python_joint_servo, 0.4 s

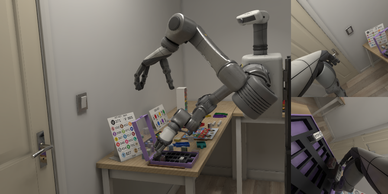R joints 49 27 -80 110 12 -51 8, 551 106 45, 56 1 -83, 3 100 4, 35, tips 13 14 134, 15 83 135, 7 48 68, -11 47 60. L joints -17 85 62 130 96 -96 32, 394 515 455, 0 0 -100, -100 0 0, 104, tips 9 10 133, 25 -112 135, 7 -113 135, -11 -113 131. Torso joints 750. Base. Camera -14 1653 609, 36 -92 -16, -93 -36 -6
right.servo_j([0.854, 0.464, -1.400, 1.912, 0.208, -0.882, 0.136])
right.gripper.move(0.035)
right.move_thumb(0.013, 0.014, 0.134)
right.move_index(0.015, 0.083, 0.135)
right.move_middle(0.007, 0.048, 0.068)
right.move_ring(-0.011, 0.047, 0.060)
left.servo_j([-0.304, 1.481, 1.076, 2.264, 1.671, -1.674, 0.564])
left.gripper.move(0.104)
left.move_thumb(0.009, 0.010, 0.133)
left.move_index(0.025, -0.112, 0.135)
left.move_middle(0.007, -0.113, 0.135)
left.move_ring(-0.011, -0.113, 0.131)
torso.move(0.750)
base.move(0.000, 0.000, 0.000)

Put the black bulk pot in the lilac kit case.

right.servo_j([0.859, 0.466, -1.398, 1.920, 0.213, -0.889, 0.137])
right.gripper.move(0.040)
right.move_thumb(0.012, 0.010, 0.134)
right.move_index(0.016, 0.087, 0.135)
right.move_ring(-0.011, 0.047, 0.061)
